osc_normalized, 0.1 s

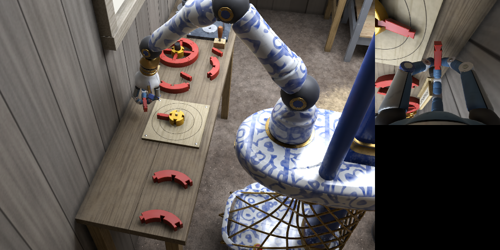R 586 -61 65, 20 -2 -98, 98 -9 20, 13, tips 0 -14 146, 12 8 147, -12 7 146. Base. Camera 173 880 1047, 17 -65 -74, -97 -24 -2

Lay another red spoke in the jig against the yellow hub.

[-0.132, -0.039, 0.027, -0.005, 0.029, -0.099, 1.00, 0.000, 0.000, 0.000, 0.000, 0.000, 0.000, 0.000, 0.000, 0.000, 0.000, 0.000, 0.000]
